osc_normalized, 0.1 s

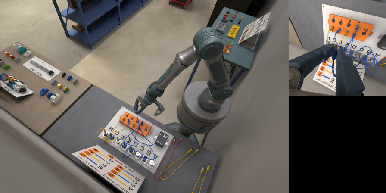R -23 -513 245, 2 -44 -90, 77 58 -27, 12. Base. Camera 493 -655 1254, -52 18 -84, 25 97 5

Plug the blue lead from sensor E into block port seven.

[-0.094, -0.035, -0.098, 0.010, -0.057, 0.012, 1.00, 0.000, 0.000, 0.000]
